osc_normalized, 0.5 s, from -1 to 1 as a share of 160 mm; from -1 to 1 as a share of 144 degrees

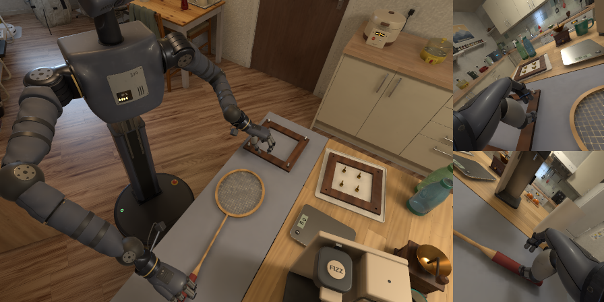R 711 -154 77, 21 11 -97, 87 44 23, 38, tips 15 20 124, 24 74 125, 6 73 125, -10 40 66, -22 39 60. L 445 413 94, 35 11 -93, -66 -68 -32, 24, tips 15 -27 124, 24 -67 125, 6 -66 125, -10 -41 66, -21 -39 60. Base. Camera 912 -212 967, -49 42 -76, 59 80 7

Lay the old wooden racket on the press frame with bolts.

[0.004, -0.004, -0.036, 0.000, 0.000, 0.000, 0.21, 0.000, 0.000, 0.000, 0.000, 0.000, 0.000, 0.000, 0.000, 0.000, 0.000, 0.000, 0.000, 0.000, 0.000, 0.000, 0.026, -0.039, -0.007, -0.001, 0.004, -0.002, 0.49, 0.000, 0.000, 0.000, 0.000, 0.000, 0.000, 0.000, 0.000, 0.000, 0.000, 0.000, 0.000, 0.000, 0.000, 0.000, 0.000, 0.000, 0.000]
